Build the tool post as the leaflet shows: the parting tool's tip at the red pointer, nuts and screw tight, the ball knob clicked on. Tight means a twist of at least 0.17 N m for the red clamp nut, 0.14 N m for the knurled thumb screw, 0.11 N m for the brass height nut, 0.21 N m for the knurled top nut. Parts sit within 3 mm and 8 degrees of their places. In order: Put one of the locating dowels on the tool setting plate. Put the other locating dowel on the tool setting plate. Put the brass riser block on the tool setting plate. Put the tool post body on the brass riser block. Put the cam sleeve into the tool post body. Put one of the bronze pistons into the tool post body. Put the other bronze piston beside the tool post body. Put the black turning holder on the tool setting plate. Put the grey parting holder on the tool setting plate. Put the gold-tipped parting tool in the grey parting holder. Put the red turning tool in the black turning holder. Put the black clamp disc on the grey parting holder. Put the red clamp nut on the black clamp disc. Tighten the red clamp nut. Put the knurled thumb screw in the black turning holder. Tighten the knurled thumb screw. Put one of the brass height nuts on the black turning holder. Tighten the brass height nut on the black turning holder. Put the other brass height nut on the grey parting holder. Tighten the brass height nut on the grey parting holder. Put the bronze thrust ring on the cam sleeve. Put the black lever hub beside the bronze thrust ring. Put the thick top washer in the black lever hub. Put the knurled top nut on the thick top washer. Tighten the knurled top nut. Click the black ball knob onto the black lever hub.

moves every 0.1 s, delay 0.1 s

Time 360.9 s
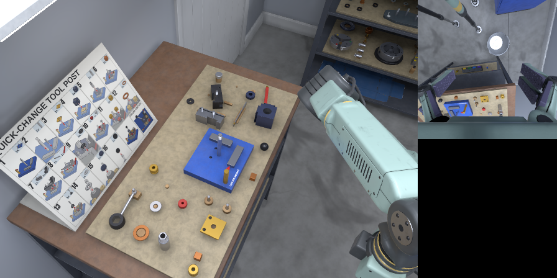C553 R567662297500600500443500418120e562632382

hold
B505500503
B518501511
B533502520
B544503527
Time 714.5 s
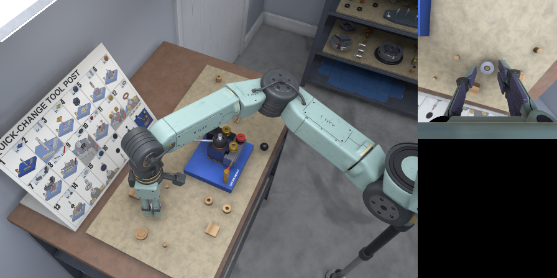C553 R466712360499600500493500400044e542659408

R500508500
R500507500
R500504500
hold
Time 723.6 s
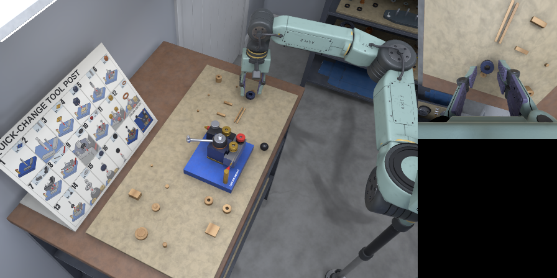C553 R537710463500600500400500507043e623658436

hold
R500502500
R500505500500499500500
R500508500500498500500
R500510500500498500500
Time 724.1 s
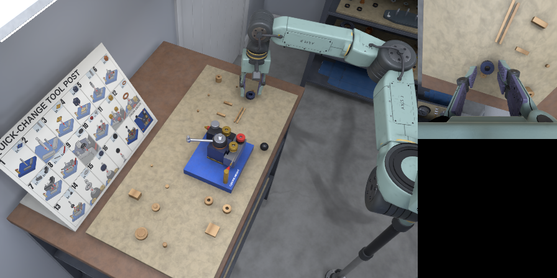C553 R537711463500600500400500506043e623659436

R500509500
R500506500500499500500
hold
hold
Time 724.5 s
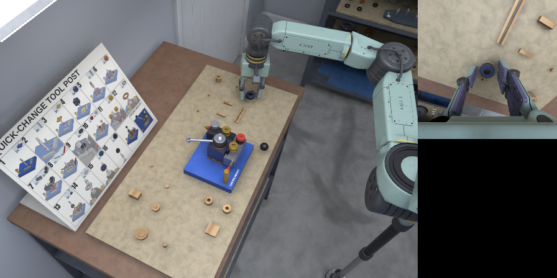C553 R537715463500600500400500504043e623660437

R500500500500500500478
hold
hold
hold
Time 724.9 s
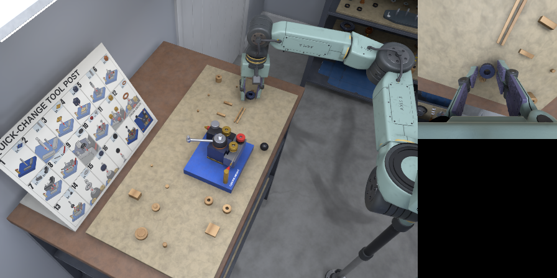C553 R537715463500600500400500504036e623661437

hold
hold
hold
R500500500500500500490
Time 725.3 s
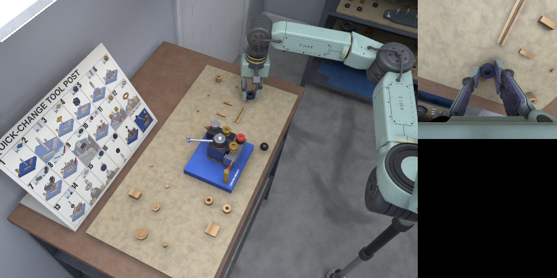C553 R537715463500600500400500504028e623661437

hold
hold
hold
hold
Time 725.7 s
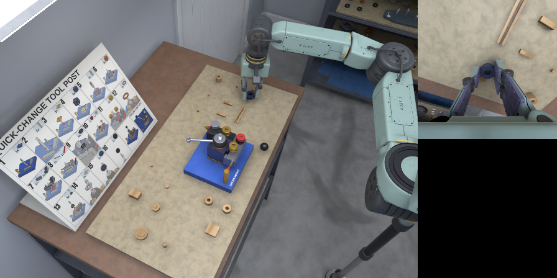C553 R537715463500600500400500504027e623661437

R500495500
R499488499
R498480496500497500500
R496474491500492500500
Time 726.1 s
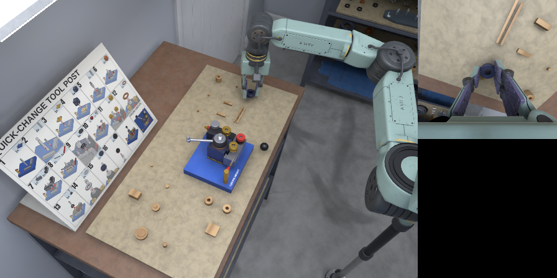C553 R537710462500600500400500502027e623658436

R491474479500482500500
R486477467500473500500
R483479458500467499500e487488498
R482480457500465499500
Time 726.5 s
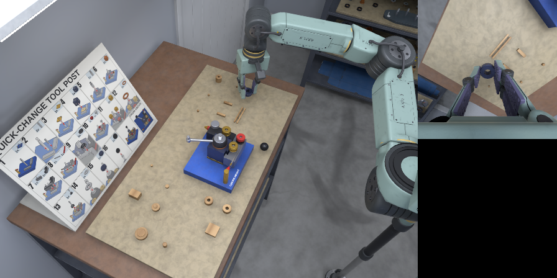C553 R532701452500600500404500472027e621655436

R481480456500463500500
R481480456499463500500
R481480455499463500500
R481480455500463500500
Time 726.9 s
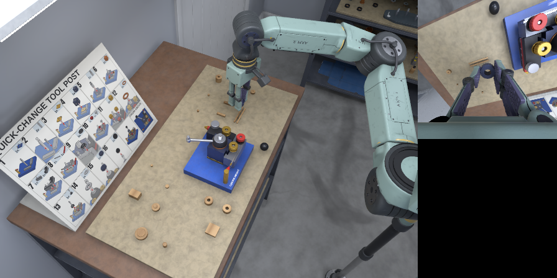C553 R523692433500600500434500425027e613651436

R481480455500463500500
R481480454499463500500
R482481456499464500500
R483483459500466500500
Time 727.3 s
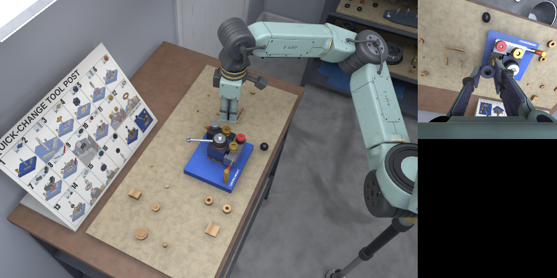C553 R514682410500600500492500400027e596649434

R486491468500474500500
R490501478500482500500
R496508490499492500500
R499510497499498500500
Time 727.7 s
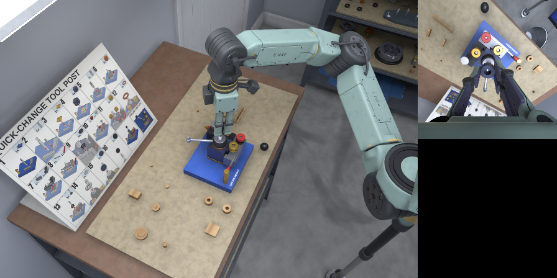C553 R509681400500600500521500402027e588649433

R500507500
R500504500
hold
hold
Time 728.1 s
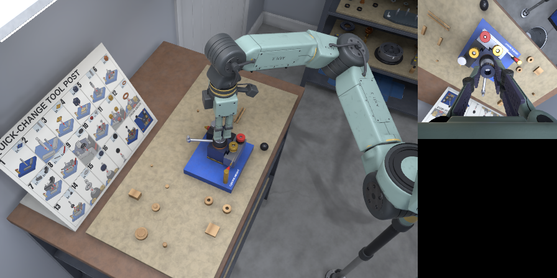C553 R509683400500600500521500402027e588651433

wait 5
R500501501
hold
R500502501e502498500
R500504500
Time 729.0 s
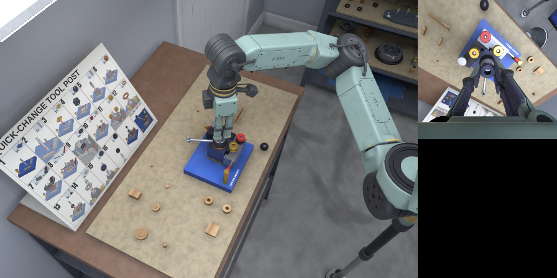C553 R509683400500600500521500402027e588651433

R501506500
R500506501
R500505501
R500505500
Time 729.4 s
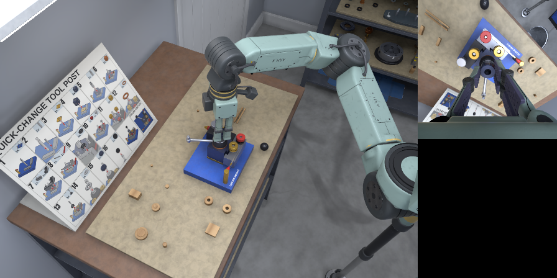C553 R509686401500600500520500402027e589651434

hold
hold
R501500500500523500500
R501500500500546500500
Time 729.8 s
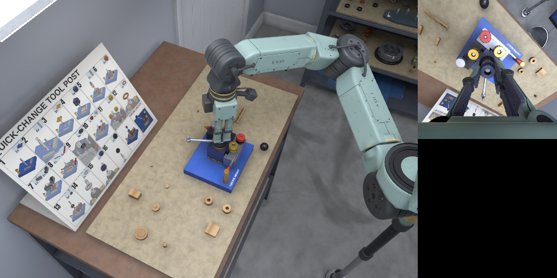C553 R509687400500600500517500401027e589652434

R501501500500555500500
R501501500500555500500e508478493
R501501500500556500500
R500501500500556500500e502490496
